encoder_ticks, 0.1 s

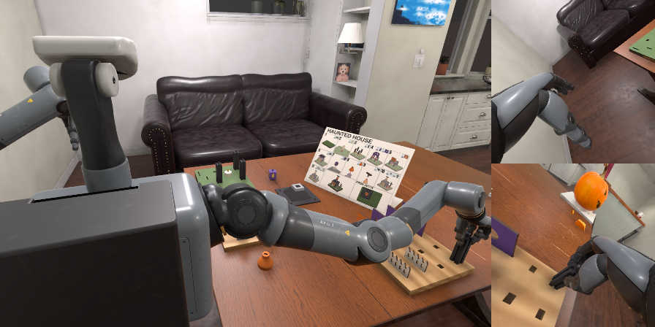R joints -24 62 62 48 35 -60 20, 47 -948 110, 0 -5 -100, 2 -100 5, 19, tips 16 29 123, 25 65 124, 6 64 124, -13 40 61. L joints 69 64 -35 116 67 -98 58, 583 167 372, 0 0 -100, -100 0 0, 96, tips 17 13 122, 29 -106 123, 6 -107 125, -18 -107 121. Torso joints 588. Base. Camera -373 -86 673, 86 -29 -42, -31 -95 1
1772,2752,2754,2597,2442,1370,2277,19,16,29,123,25,65,124,6,64,124,-13,40,61,2834,2771,1648,3363,2815,930,2705,96,17,13,122,29,-106,123,6,-107,125,-18,-107,121,588,0,0,2048

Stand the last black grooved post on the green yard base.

1772,2753,2754,2598,2442,1369,2277,4,21,63,108,24,48,118,6,47,117,-13,41,58,2834,2771,1648,3363,2815,930,2705,96,17,13,122,29,-106,123,6,-107,125,-18,-107,121,588,0,0,2048
